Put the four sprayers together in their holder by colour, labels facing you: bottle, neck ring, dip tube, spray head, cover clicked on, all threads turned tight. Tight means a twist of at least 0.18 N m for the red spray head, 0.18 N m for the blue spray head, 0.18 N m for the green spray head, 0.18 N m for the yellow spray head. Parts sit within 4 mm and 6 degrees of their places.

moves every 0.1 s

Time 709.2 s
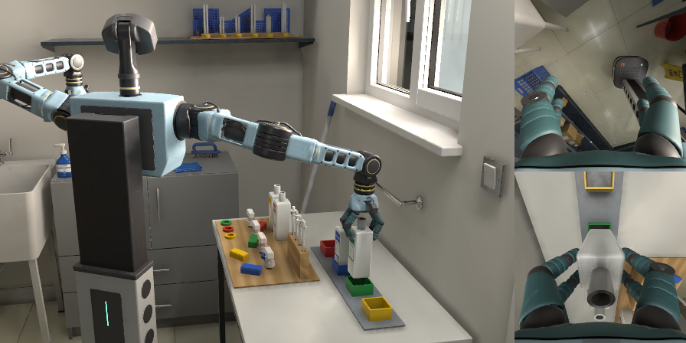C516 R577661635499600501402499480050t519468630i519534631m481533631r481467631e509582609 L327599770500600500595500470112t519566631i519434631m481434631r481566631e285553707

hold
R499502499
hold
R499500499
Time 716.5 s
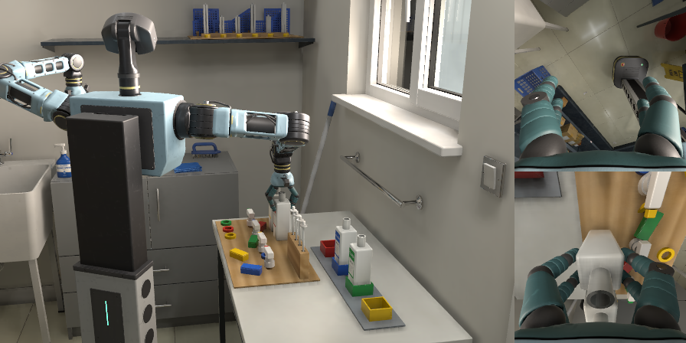C516 R521673737500600500402500481050t519467631i519533631m481533631r481467631e528586667 L327599770500600500595500470112t519566631i519434631m481434631r481566631e285553706

R500489499t500520495i500468490r500531490
R501477498t500519495m500468490
R508464493
R518459485
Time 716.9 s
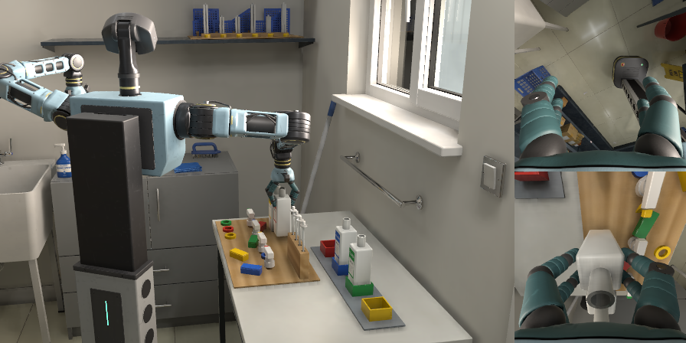C516 R522667736500600500402500482050t519467631i519533631m481533631r481467631e528584665 L327599770500600500595500470112t519566631i519434631m481434631r481566631e285553706

R534463473
R547472463
R557483455
R562492452
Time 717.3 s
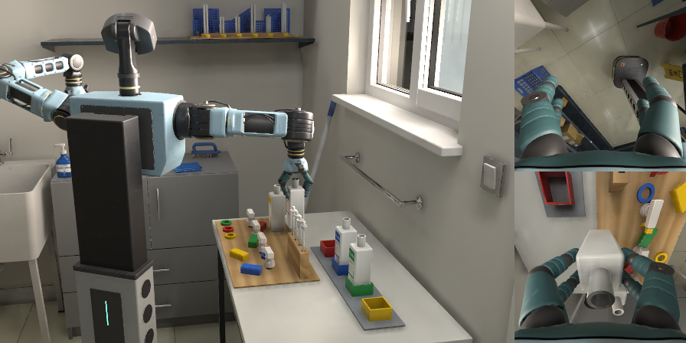C516 R536657726500600500402500481050t519467630i519533631m481533631r481467631e529581652 L327599770500600500595500470112t519566631i519434631m481434631r481566631e285553706

R563501451
R561506452
R554512457
R545515464
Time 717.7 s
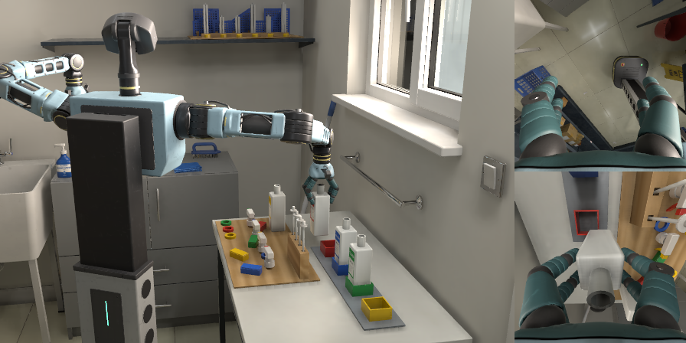C516 R556658709500600500402500481050t519467630i519533631m481533631r481467631e527580642 L327599770500600500595500470112t519566631i519434631m481434631r481566631e285553707

R529513477
R516508487
R506503495
hold
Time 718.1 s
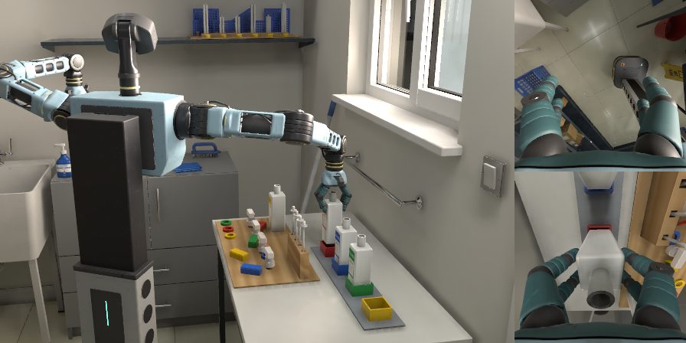C516 R564662703500600500402500481050t519467630i519533631m481533631r481467631e527580642 L327599770500600500595500470112t519566631i519434631m481434631r481566631e285553707

hold
R499499499
hold
hold
R500504499500501501500
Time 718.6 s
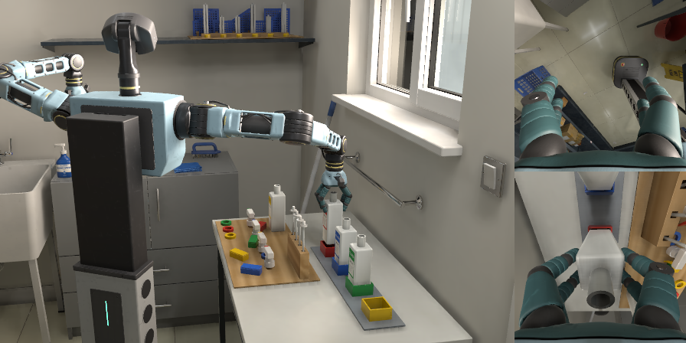C516 R564662703500600500402500482050t519467630i519533631m481533631r481467631e527580641 L327599770500600500595500470112t519566631i519434631m481434631r481566631e285553707

R500509499
R500514499
R499517499
R499519499
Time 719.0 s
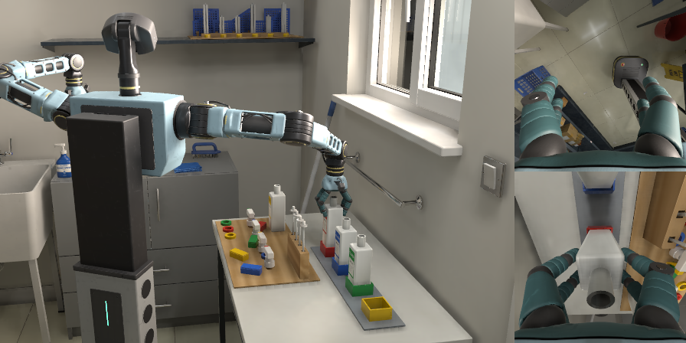C516 R564667703499600500402499482050t519467630i519533631m481533631r481467631e528581643 L327599770500600500595500470112t519566631i519434631m481434631r481566631e285553707

R499520499
R499516499501500500500
R499511499t500514497i500476493m500476493r500524494
R499506499t500505500i500492499m500491499r500508499
